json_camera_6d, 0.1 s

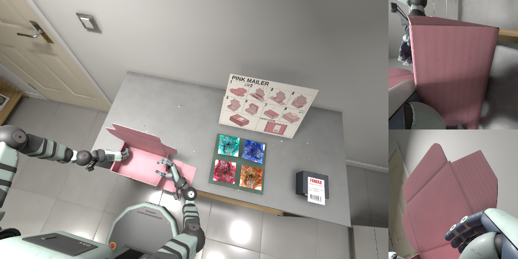R -174 184 937, -97 -21 10, 21 -98 -4, 30, tips 13 18 104, 18 61 106, 3 60 105, -10 61 102. L -378 122 1022, 19 -25 95, -95 -27 12, 9, tips 8 -29 105, 17 -50 104, 3 -51 104, -10 -50 102. Base. Camera 1819, 0 -39 -92
{"right": {"position": [-0.174, 0.184, 0.937], "rotation": [-0.103, 0.014, -0.995, 0.207, -0.978, -0.036], "gripper": 0.030, "thumb": [0.013, 0.018, 0.104], "index": [0.018, 0.061, 0.106], "middle": [0.003, 0.060, 0.105], "ring": [-0.010, 0.061, 0.102]}, "left": {"position": [-0.378, 0.122, 1.022], "rotation": [-0.228, 0.929, 0.292, -0.955, -0.272, 0.119], "gripper": 0.009, "thumb": [0.008, -0.029, 0.105], "index": [0.017, -0.050, 0.104], "middle": [0.003, -0.051, 0.104], "ring": [-0.010, -0.050, 0.102]}, "base": [0.000, 0.000, 0.000]}

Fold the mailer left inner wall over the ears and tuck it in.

{"right": {"position": [-0.174, 0.186, 0.941], "rotation": [-0.100, 0.008, -0.995, 0.211, -0.977, -0.029], "gripper": 0.035, "thumb": [0.011, 0.013, 0.105], "index": [0.018, 0.060, 0.106], "middle": [0.003, 0.061, 0.105], "ring": [-0.011, 0.062, 0.102]}, "left": {"position": [-0.377, 0.118, 1.018], "rotation": [-0.228, 0.922, 0.312, -0.953, -0.278, 0.124], "gripper": 0.010, "thumb": [0.008, -0.030, 0.104], "index": [0.017, -0.052, 0.104], "middle": [0.003, -0.052, 0.104], "ring": [-0.010, -0.052, 0.102]}, "base": [0.000, 0.000, 0.001]}
